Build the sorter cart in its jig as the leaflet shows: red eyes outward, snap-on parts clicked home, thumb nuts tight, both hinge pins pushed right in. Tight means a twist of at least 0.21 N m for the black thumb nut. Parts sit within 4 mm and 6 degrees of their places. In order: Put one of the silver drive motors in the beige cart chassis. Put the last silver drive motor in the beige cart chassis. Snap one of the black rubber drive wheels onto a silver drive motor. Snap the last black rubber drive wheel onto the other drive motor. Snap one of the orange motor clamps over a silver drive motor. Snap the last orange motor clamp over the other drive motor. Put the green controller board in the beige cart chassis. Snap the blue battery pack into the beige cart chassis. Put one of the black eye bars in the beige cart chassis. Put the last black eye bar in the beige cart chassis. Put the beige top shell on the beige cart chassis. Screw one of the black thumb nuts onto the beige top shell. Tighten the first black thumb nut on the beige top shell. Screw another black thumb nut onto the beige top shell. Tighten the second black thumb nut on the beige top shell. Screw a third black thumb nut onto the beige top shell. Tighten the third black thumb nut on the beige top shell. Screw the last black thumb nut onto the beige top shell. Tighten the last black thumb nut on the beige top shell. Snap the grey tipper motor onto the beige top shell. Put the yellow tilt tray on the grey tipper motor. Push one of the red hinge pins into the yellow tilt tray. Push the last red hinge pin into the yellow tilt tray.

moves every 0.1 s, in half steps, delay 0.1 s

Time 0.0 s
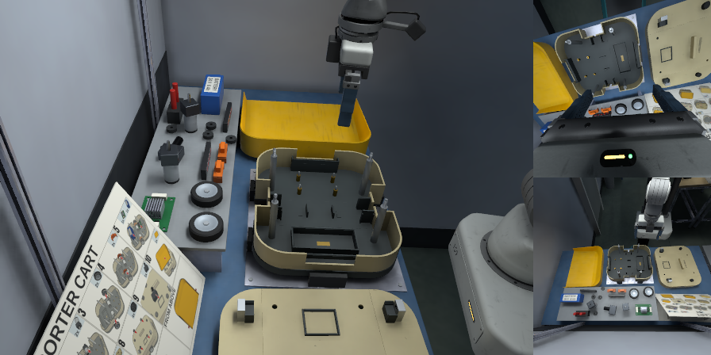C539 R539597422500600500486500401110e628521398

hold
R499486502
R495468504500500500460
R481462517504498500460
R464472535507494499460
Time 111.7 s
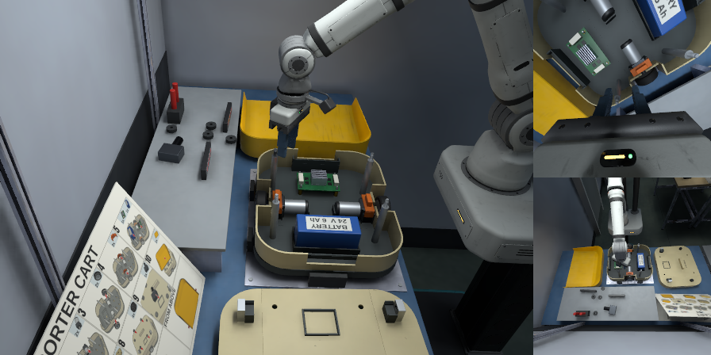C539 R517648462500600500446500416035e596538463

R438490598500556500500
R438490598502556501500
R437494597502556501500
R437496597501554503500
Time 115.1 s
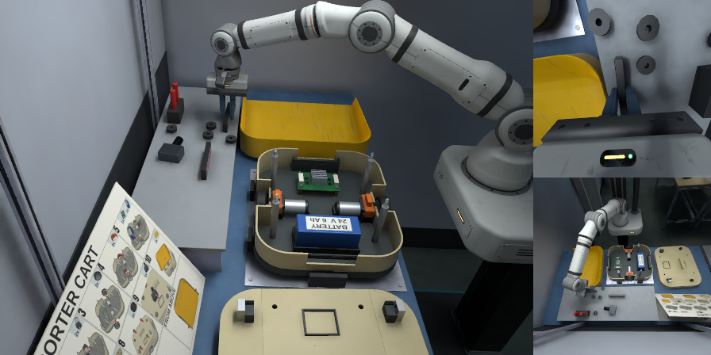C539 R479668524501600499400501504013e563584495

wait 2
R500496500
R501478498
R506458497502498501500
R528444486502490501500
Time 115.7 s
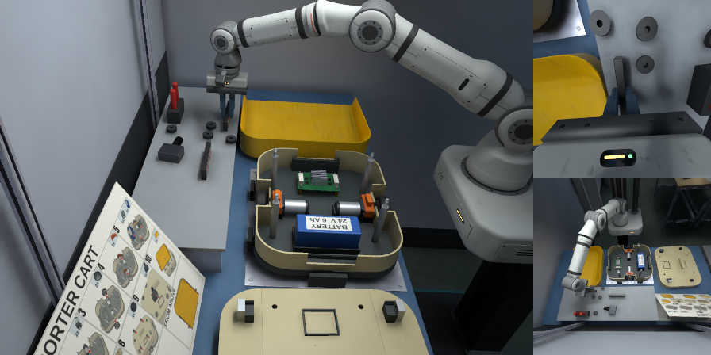C539 R479665524501600499400501504012e563584495

R552444472500478500500
R574452461500460500500
R584466455499446497500
R584480455499436497500
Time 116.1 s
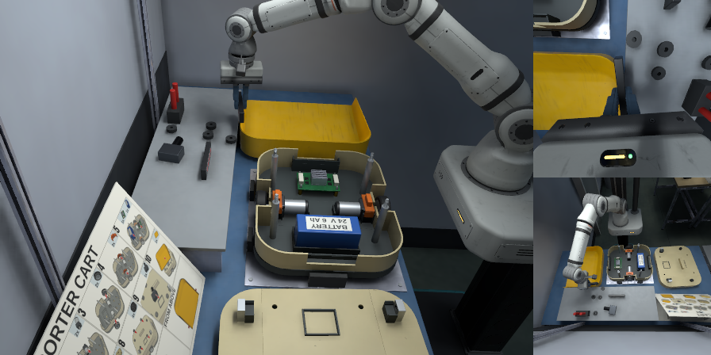C539 R490655518500600500402500483012e572566491

R581486458501430498500
R579490461500428500500
R579492461500428500500
R577496460499430497500
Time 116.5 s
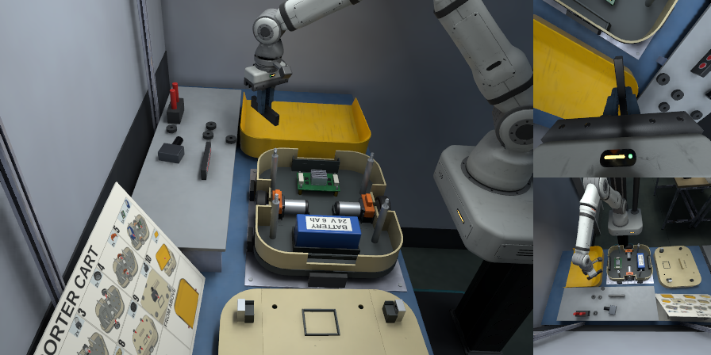C539 R507652509500600500422500437012e584550486

R575498460501430498500
R578500459501428498500
R581502458500428500500
R586508456498434499500
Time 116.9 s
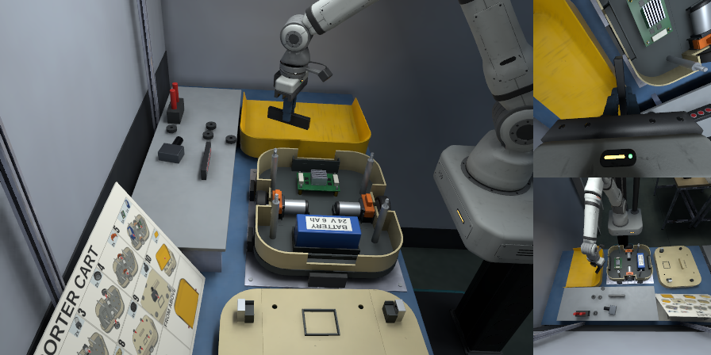C539 R524652500500600501463501407012e595540481

R587518455499442497500
R574534461501460498500
R555546471500476500500
R529546484
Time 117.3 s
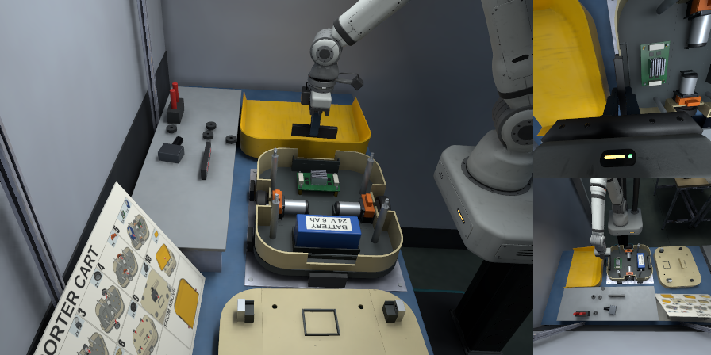C539 R540657492500600501499501400012e604533476

R510538494498496499500
R503522499
R502508501500500500500
R500500500
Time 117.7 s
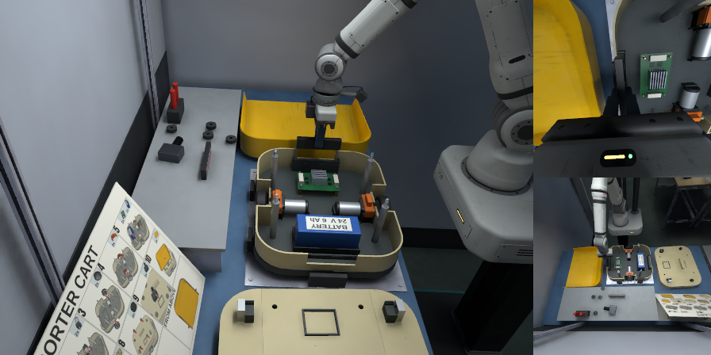C539 R543664491500600500502500400012e602535477

hold
hold
hold
R499500497500502500500
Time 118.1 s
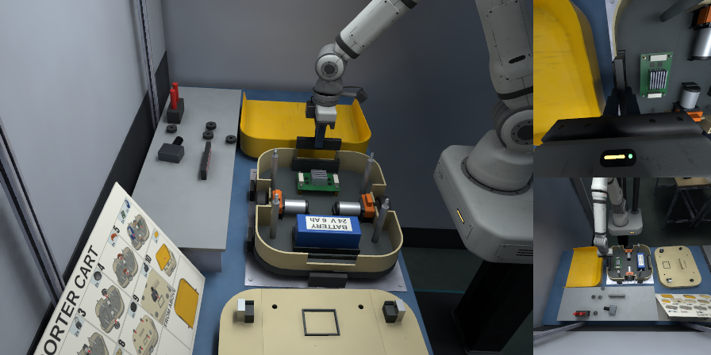C539 R542664491500600500502500400012e602535477

R499504493
R500514496
R501524498
R501528503
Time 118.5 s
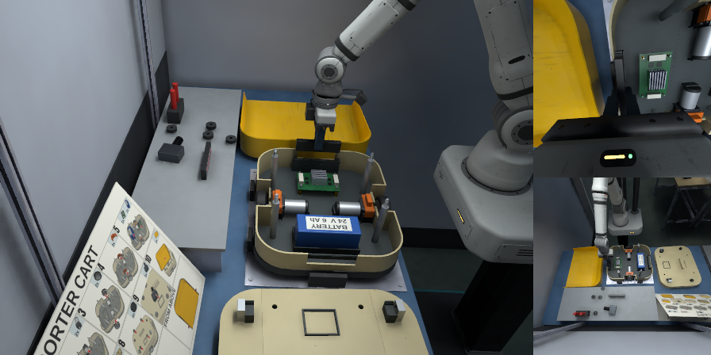C539 R542666490500600500501500400012e601535476

R501526503
R501524503
R500522500
R500514500
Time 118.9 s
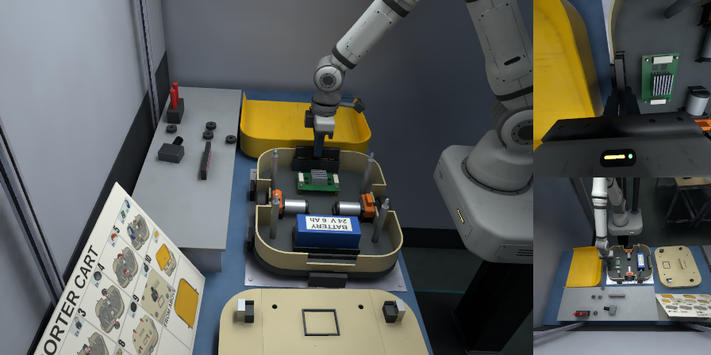C539 R543672490500600500501500400012e597538478

hold
hold
hold
R500506500
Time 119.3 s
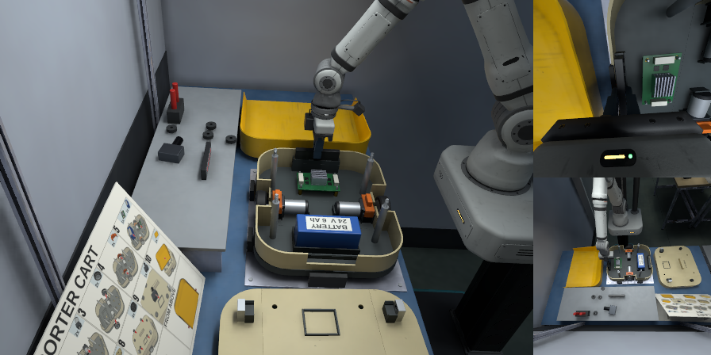C539 R543673490500600500501500400012e596539478

R500512500
R500514500
R500512500
hold
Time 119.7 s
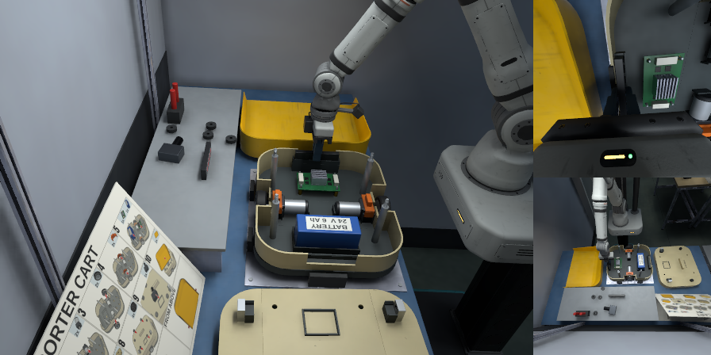C539 R542675490500600500501500400012e594540478

R500506500
hold
hold
R500506500500500500515
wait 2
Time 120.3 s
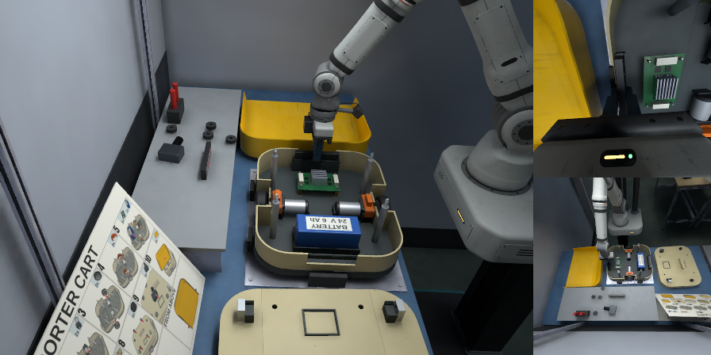C539 R543675490501600500501500400017e594540478

hold
hold
hold
hold
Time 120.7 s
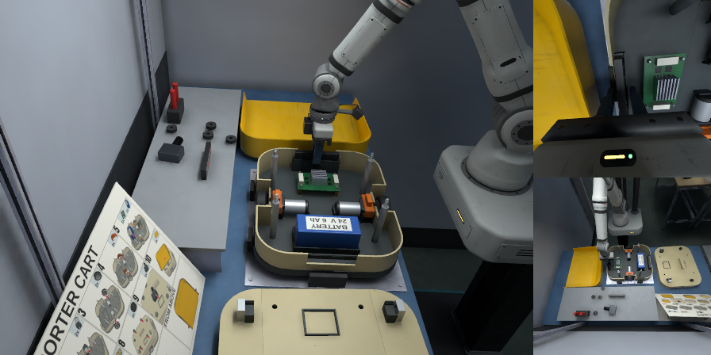C539 R542676490501600500501500400027e593540478

hold
R500480500
R498458499500500500508
R486436497499496502500
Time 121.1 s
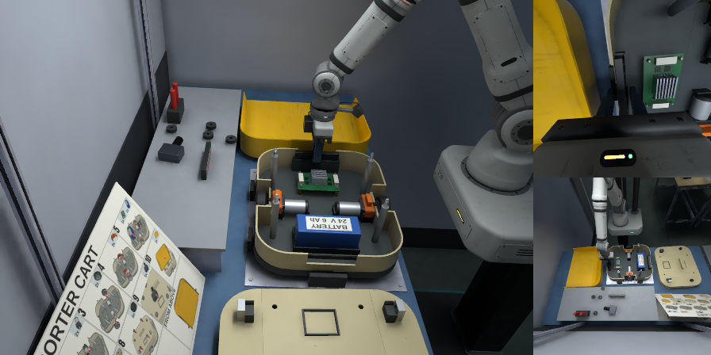C539 R542673490500600500501500400027e594540478

R469430490500490500500
R439436482500476500500
R415448476500460500500
R406462475500446500500
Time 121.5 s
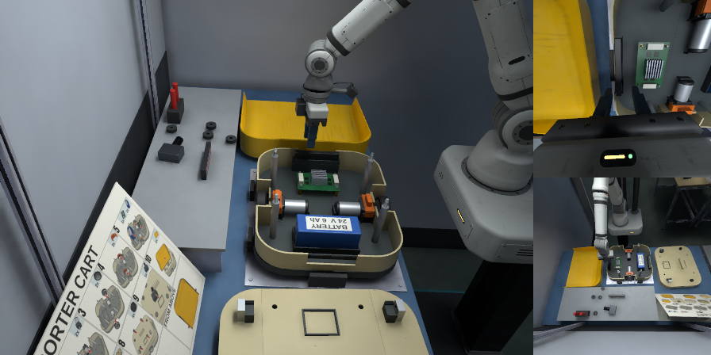C539 R533660488500600500513500401035e599536475

R407470473500436500500
R412476474500432500500
R413480475500430500500
R412484476500430500500
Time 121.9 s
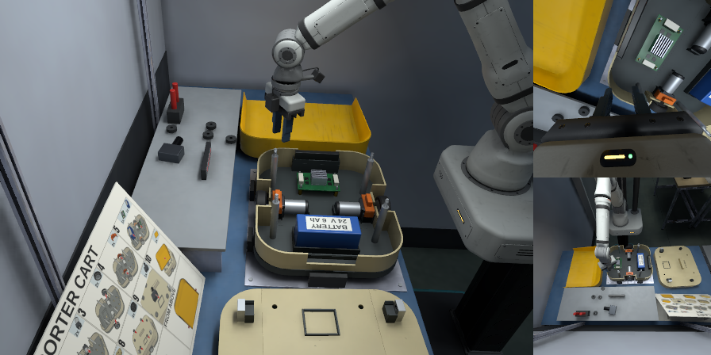C539 R514654482500600500556500417035e591541473

R412486476500430500500
R412488474500430500500
R412490474500432500500
R407494473499434502500
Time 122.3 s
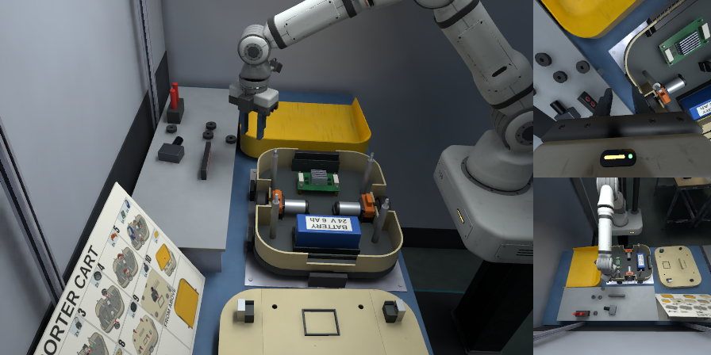C539 R496651477501600500589499455035e580551471

R404498474499438502500
R405508472501450503500
R411522475502464501500
R438534484500478500500
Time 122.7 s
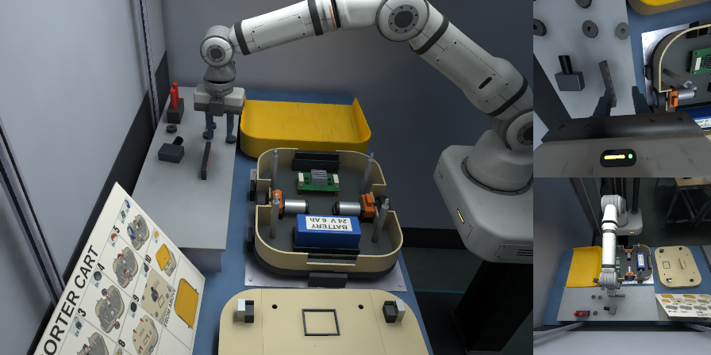C539 R476652471501600500600500494035e567566468

R466538490499490502500
R489522496
R498506499
hold
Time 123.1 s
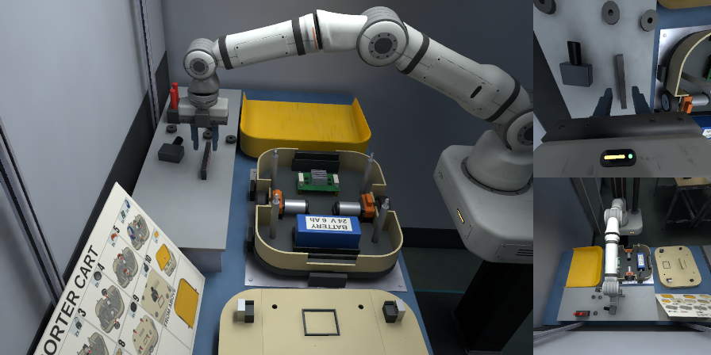C539 R469657469500600500600500501035e560579467

hold
R502520501500502500500
R502540501
R500550500
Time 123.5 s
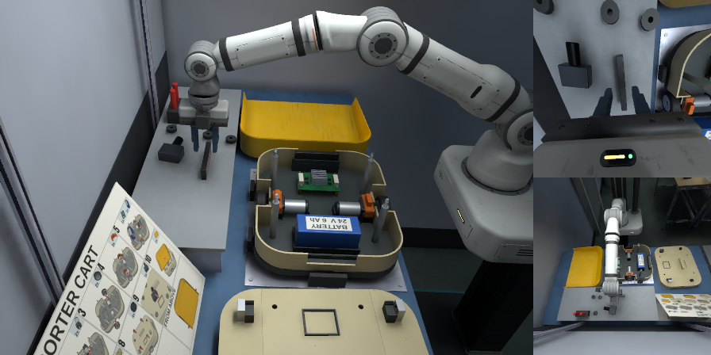C539 R470660470500600500600500500035e560579467

R499542502
R502524501
hold
hold
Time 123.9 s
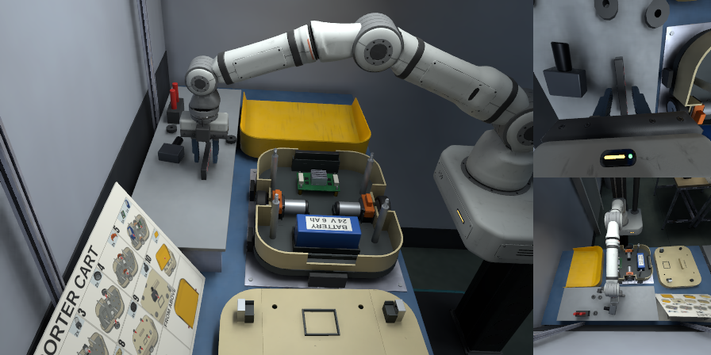C539 R470668470500600500600500500035e559583467

hold
R500500500
R500500500500500500465
R500502500
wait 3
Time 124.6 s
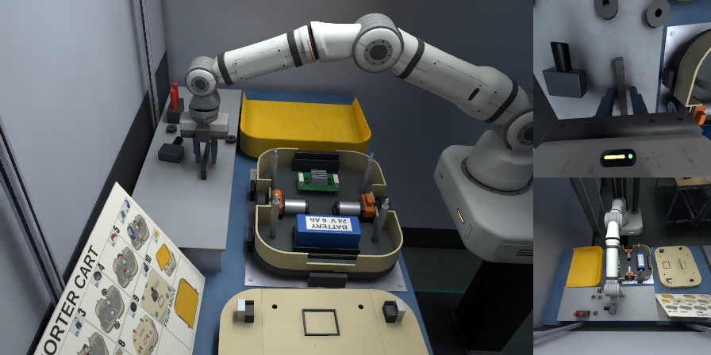C539 R470668470500600500600500500024e559583467

hold
hold
hold
R501496498
R503476499
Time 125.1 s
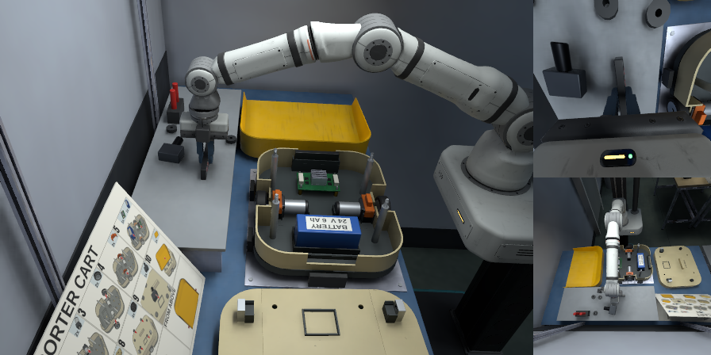C539 R469668470500600500600500500012e559583467

R505450496500502500500
R522426480500508500500
R543414460500516500500
R566424439500528500500
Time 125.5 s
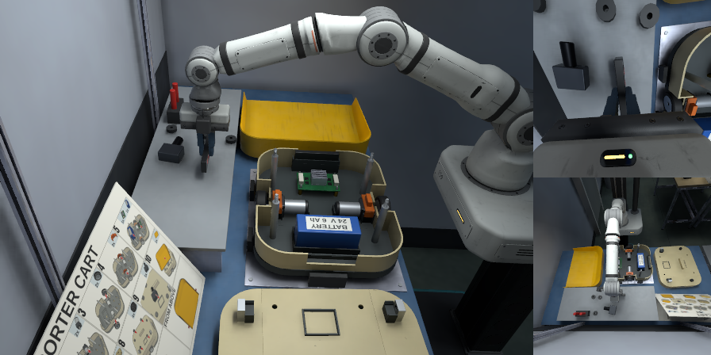C539 R471659468500600500600500498012e561577466

R583442425500538500500
R589462419501550498500
R590472417499558497500
R589482419498564499500
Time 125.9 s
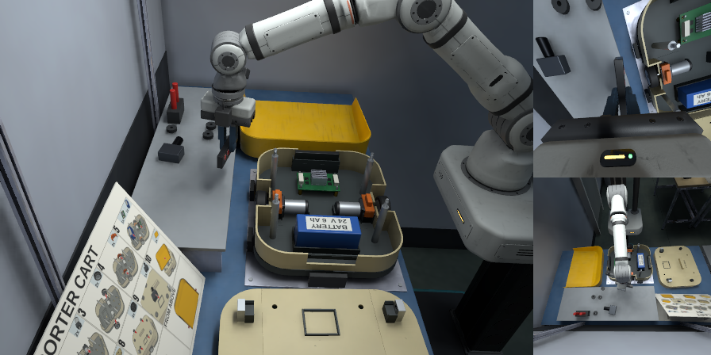C539 R487647454500600501596500472012e575557459

R589488419498564499500
R589492419500564500500
R587494418500564500500
R587498418498566499500
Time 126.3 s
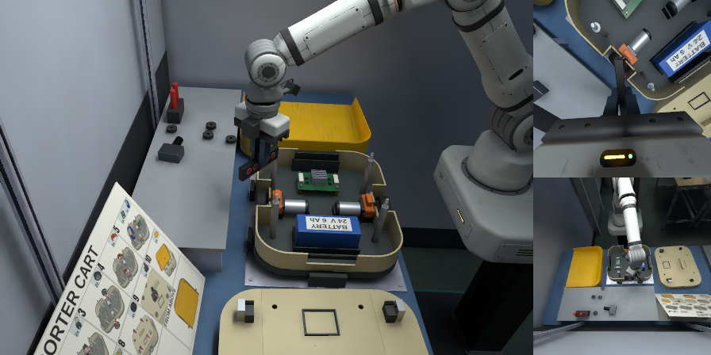C539 R505644437500600500573500432012e588545453

R589502419498566499500
R590508417498564499500
R590516417500560500500
R590528417500552500500
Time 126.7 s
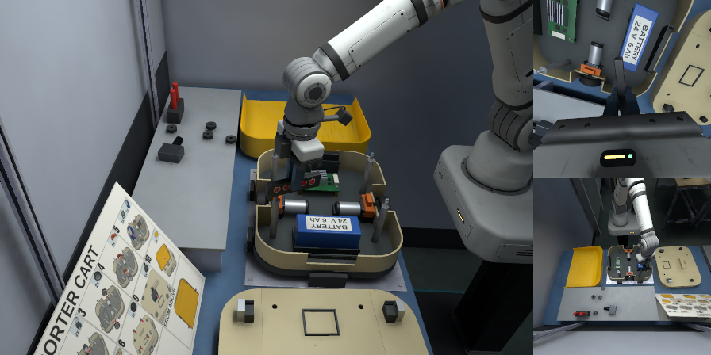C539 R524644420500600500535500406012e599538446

R586542420498542499500
R567560437498528499500
R546574459498516499500
R521568479
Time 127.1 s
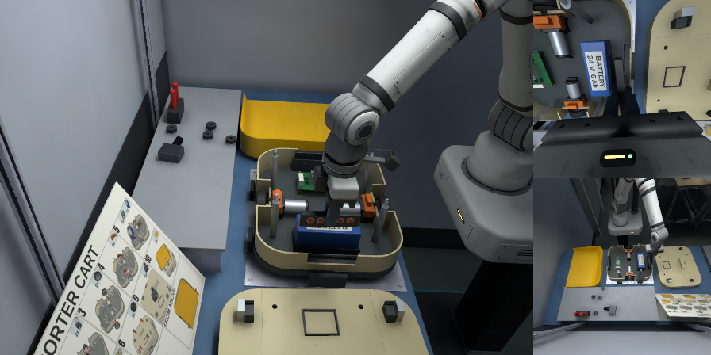C539 R541653404500600501504501400012e605536439

R506550494
R500526500
R502508501500502500500
hold
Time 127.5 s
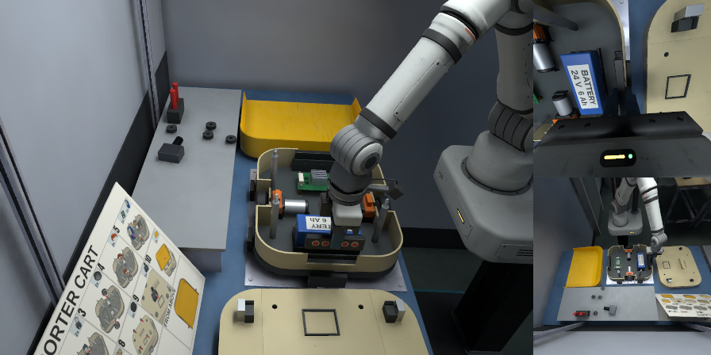C539 R544664401500600500502500400012e601540435

R500498500500500500500
hold
hold
R501502503
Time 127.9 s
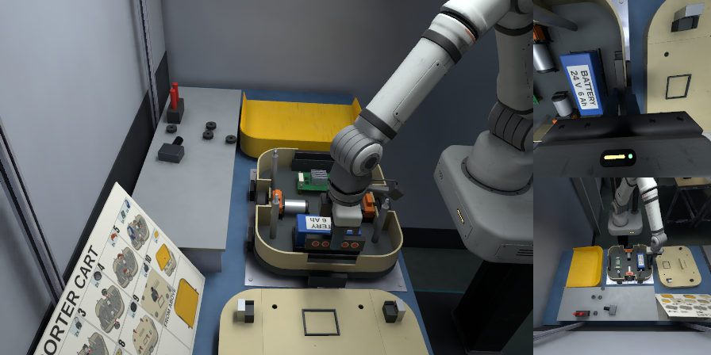C539 R544664401500600500501500400012e601540435

R502506505500502500500
R500516504
R501524503
R500528500
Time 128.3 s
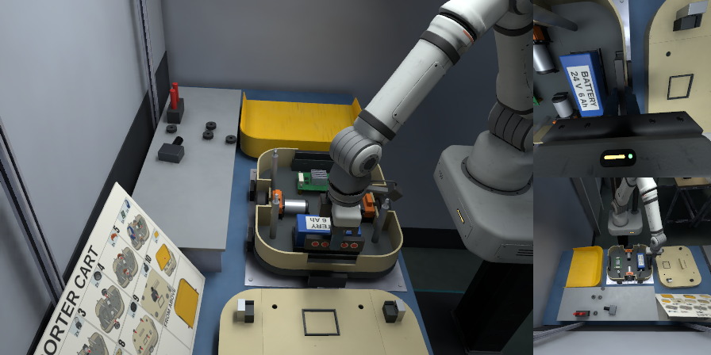C539 R544666402500600500500500400012e600540435

R499526497
R499524497
R501522498
R503514499
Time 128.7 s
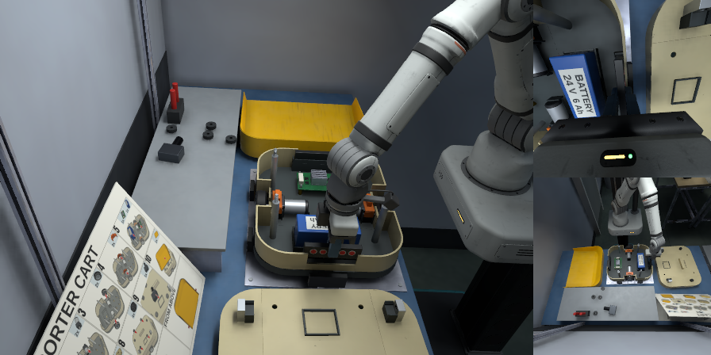C539 R543671402500600500500500400012e597543433

hold
hold
hold
R500506500
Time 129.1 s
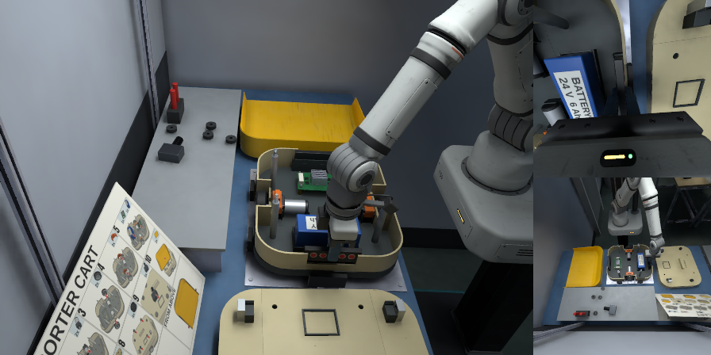C539 R544673402500600500500500400012e596544432

R500512500
R500514500
R500512500
hold
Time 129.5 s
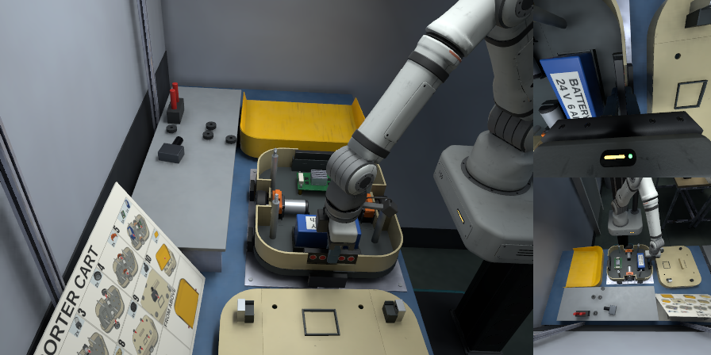C539 R544675402500600500500500400012e595545432

hold
R500506500502500501515
hold
hold
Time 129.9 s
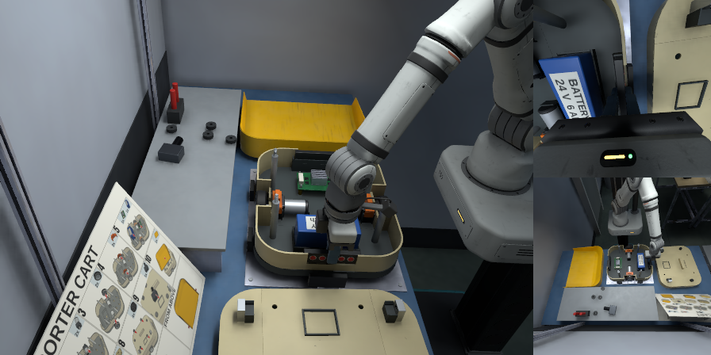C539 R544675402501600500500500400012e595545432

hold
hold
hold
hold
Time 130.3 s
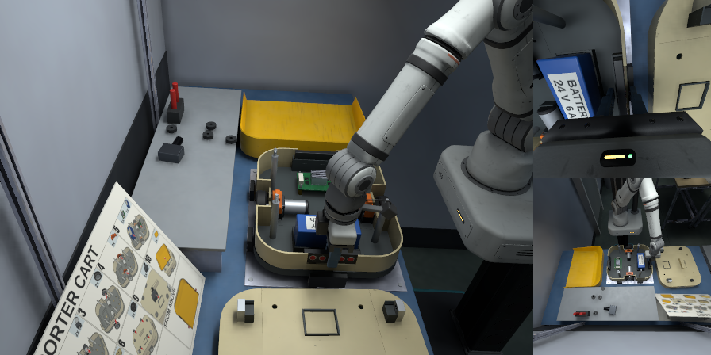C539 R544676402500600501500501400027e595546431

hold
hold
R500480500
R501462498
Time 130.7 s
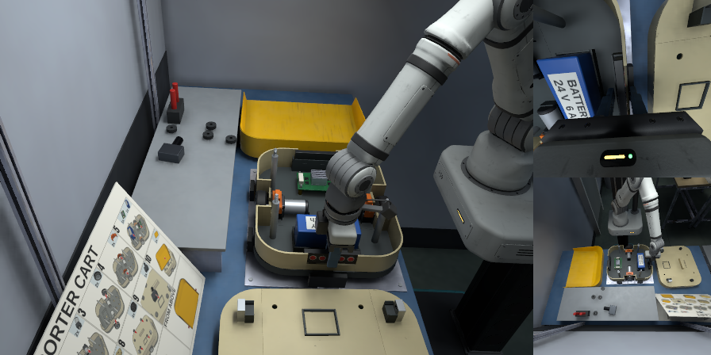C539 R544676402500600501500501400027e595546431

R499452486
R497456469500500500509
R492466436
R492476408500498500500
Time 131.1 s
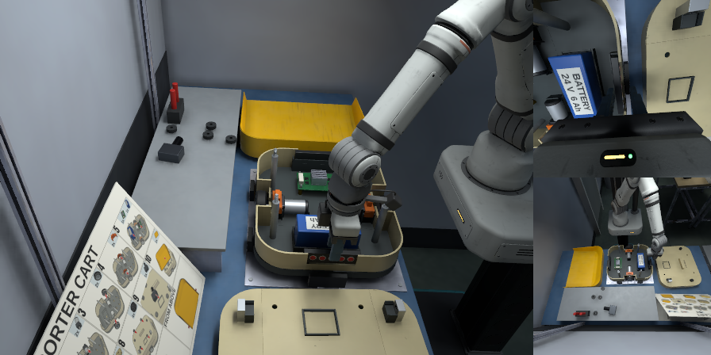C539 R543668399500600501500501400028e599542432

R491484389
R488490381498496499500
R488494381
R489496380499496502500
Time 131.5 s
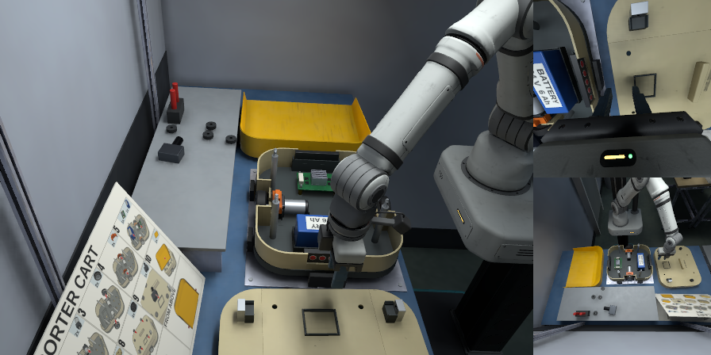C539 R541664377500600501502501400036e598547422

R489498380499496502500
R489502380
R489508388
R489514400497498501500
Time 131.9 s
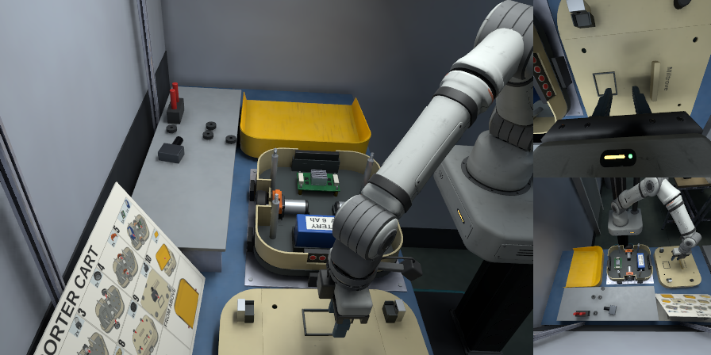C539 R539663352500600501504501400036e596559409

R493520427
R496522454
R497516480
hold
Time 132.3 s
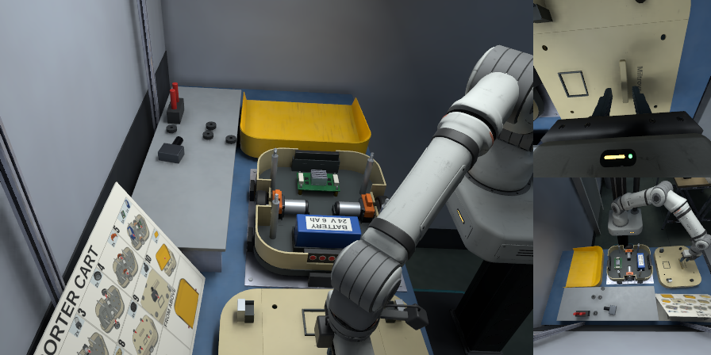C539 R537667336500600500505500400036e594571400

R500500500500500500500
hold
hold
R502516501
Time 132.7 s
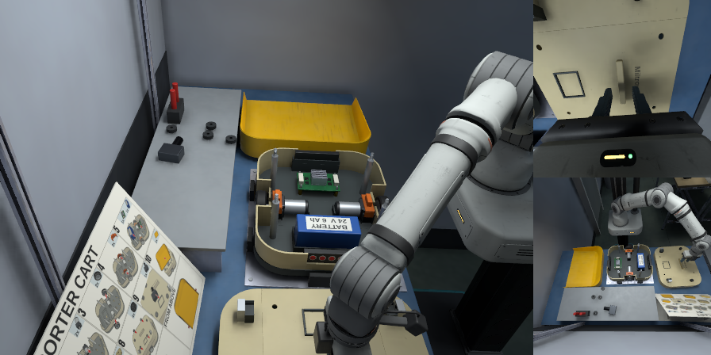C539 R537668335500600500505500400036e594572399

R501534503
R501546503501502498500
R500544500
R500538500
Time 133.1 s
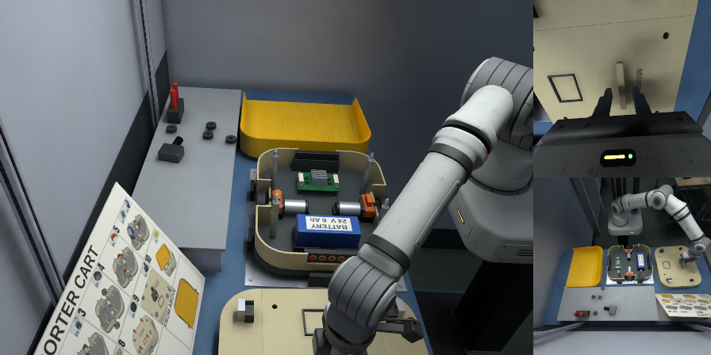C539 R537674335500600500505500400036e593575398

R500530500
R500520500
hold
hold
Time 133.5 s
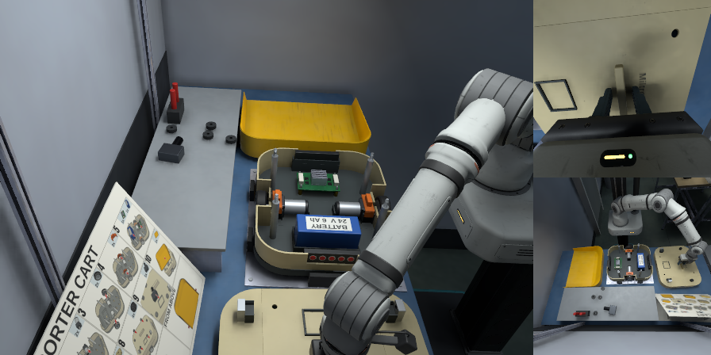C539 R537681336501600500504500400036e591578397

R500500500500500500464
R500502500
hold
hold
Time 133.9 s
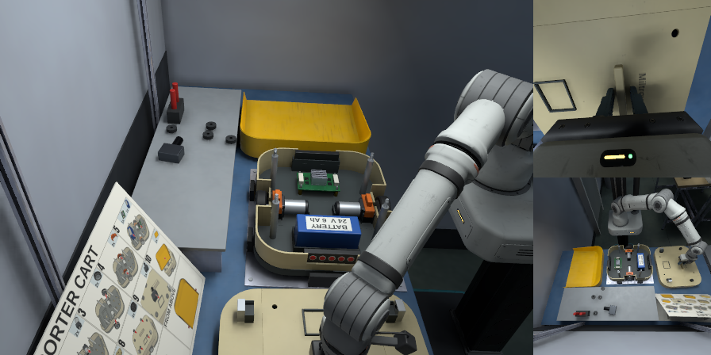C539 R537681335501600500504500400023e591578397

hold
hold
hold
R500498500
R502480501
